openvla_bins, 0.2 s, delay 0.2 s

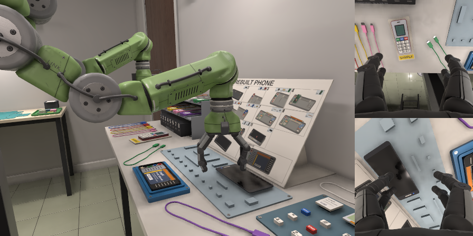R 124 126 630, 6 98 20, -100 4 8, 84, tips 18 -50 147, 18 50 147, -18 50 147, -18 -49 147. L -138 -60 1005, 5 98 20, 36 17 -92, 126, tips 18 74 147, 18 -74 147, -18 -74 147, -18 74 147. Base. Camera 303, -5 -98 -19

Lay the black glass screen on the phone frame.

140 131 128 126 100 124 171 128 128 128 128 128 128 128 128 128 128 128 128 128 128 128 128 128 128 255 128 128 128 128 128 128 128 128 128 128 128 128 128 128 128
